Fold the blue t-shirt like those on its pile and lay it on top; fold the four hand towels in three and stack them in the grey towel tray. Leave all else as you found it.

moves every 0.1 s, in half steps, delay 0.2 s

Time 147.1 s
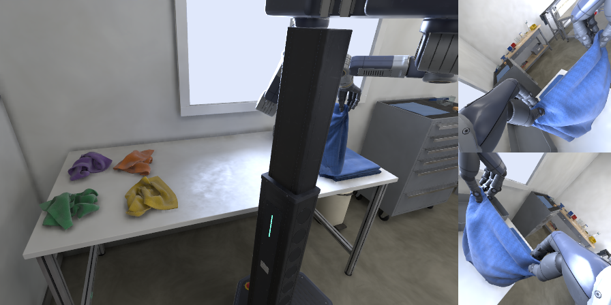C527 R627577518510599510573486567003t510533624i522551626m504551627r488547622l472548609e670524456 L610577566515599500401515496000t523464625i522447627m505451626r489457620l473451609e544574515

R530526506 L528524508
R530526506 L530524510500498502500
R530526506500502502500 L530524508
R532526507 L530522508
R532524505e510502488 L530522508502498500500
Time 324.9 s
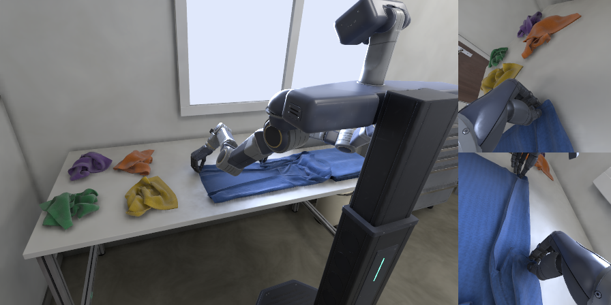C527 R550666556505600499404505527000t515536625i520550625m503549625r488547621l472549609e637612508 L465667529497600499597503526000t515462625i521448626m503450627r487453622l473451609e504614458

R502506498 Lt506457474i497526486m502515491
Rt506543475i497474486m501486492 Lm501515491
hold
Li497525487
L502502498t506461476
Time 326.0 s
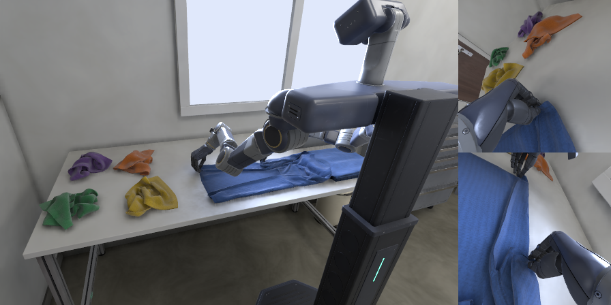C527 R550663556505600499404505528000t515538624i522551626m503548626r488547621l472549609e638611509 L465664529498600500596502527000t515457623i522449626m504452626r487453622l473451609e503615457

R514462490500488504500 L506482484
R518464488500484504500 L508488482
R522466484500484502500 L510490478
R520476486500488502500 L508492482
R510488492 L504496490
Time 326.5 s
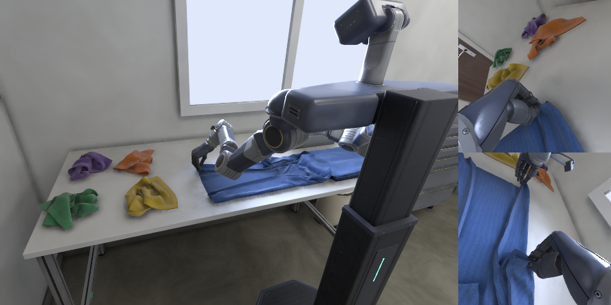C527 R554653553503600499401503516000t515538624i522550626m503548626r488547621l472549609e643610509 L466660525497600500596503527000t515457623i522449626m504452626r487453622l473451609e502618454

hold
hold
hold
hold
R510488496500494500500 L504498494
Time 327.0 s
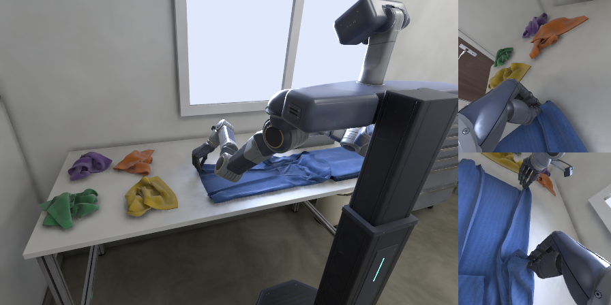C527 R555651553502600499401502514000t515538624i522550626m503548626r488547621l472549609e644610509 L467660524497600499596503527000t515457623i522449626m504452626r487453622l473451609e503618453

R518478492500488502500 L506498490
R526470490500484502500 L506496486
R534466487500480502500e522488506 L508496482
R540466485500476502500 L508498480
R544474481502474502500 L508498480
R544486479504474504500 L506500482
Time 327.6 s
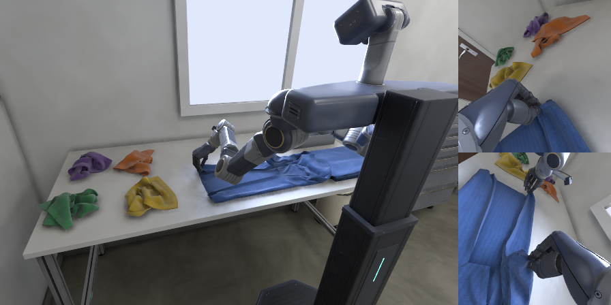C527 R561645551501600500400501500000t515538624i522550626m503548626r488547621l472549609e649609510 L468660521497600500596503527000t515457623i522449626m504452626r487453622l473451609e503621450

R548498475506474504500 L506500484
R550506471510474504500 L506502484
R552510469512474504500 L506506484
R550512469512474504500 L506506486
R548514469512474504500 L506506486
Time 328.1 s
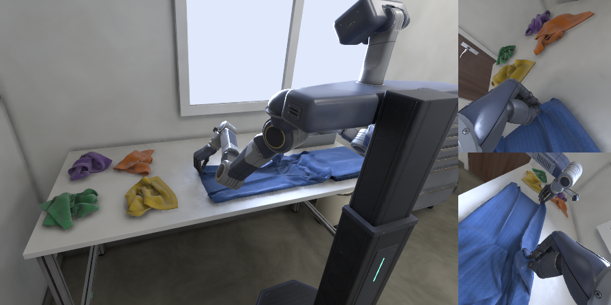C527 R574643545496600507403498475000t515539624i522550626m503548626r488547621l472549609e659613504 L470660516497600499596503527000t515457623i522449626m504452626r487453622l473451609e504623446

R544518471510476504500e532516469 L504508488
R540524473506480506500e528516470 L502506490
R538530475506482506500 L502506490
R536534475506484504500 L504508490
R530538478506484504500 L502508492
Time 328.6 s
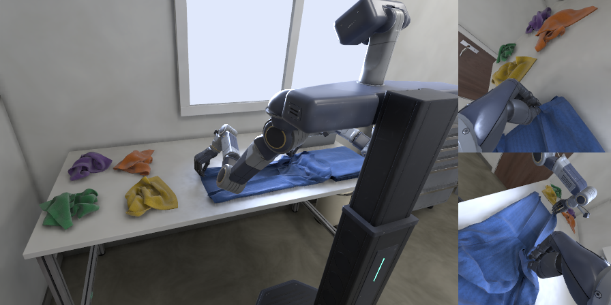C527 R586649538489598515411497454000t515539624i522550626m503548626r488547621l472549609e667619494 L471662513497600500596503527000t515457623i522449626m504452626r487453622l473451609e505626443

R526538480504486504500 L502506494
R520532484502490504500 L500504494
R514524490502492502500 L500504496
R508514494
R504504496502498500500 Lm502513492
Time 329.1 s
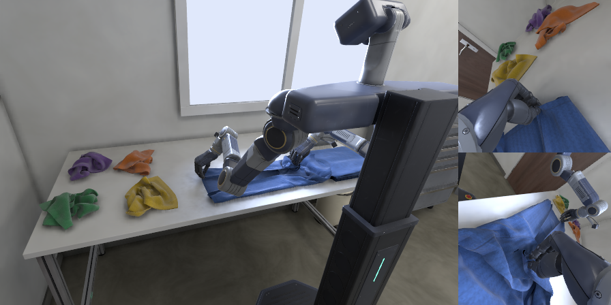C527 R593658533483597517418495443000t515539624i522551626m503548626r488547621l472549609e669624485 L471664512497600500596503527000t515456623i522449626m504452626r487453622l473451609e505627442

hold
hold
hold
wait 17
R496488502498502498500
R488476504496504496500
